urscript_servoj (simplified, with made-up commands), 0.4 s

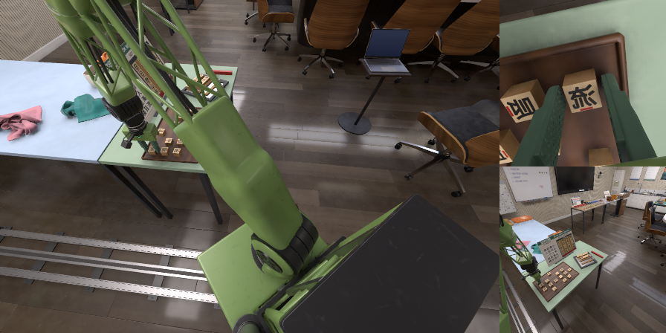R joints -17 36 124 0 21 54, 678 190 17, 0 0 -100, 60 80 0, 36. Torso joints 539. Base. Camera -1 154 669, 47 -33 -82, -57 -82 0
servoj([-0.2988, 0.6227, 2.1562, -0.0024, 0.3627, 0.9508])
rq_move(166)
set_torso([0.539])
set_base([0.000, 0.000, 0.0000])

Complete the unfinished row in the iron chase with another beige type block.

servoj([-0.2989, 0.6196, 2.1558, -0.0024, 0.3659, 0.9509])
rq_move(206)
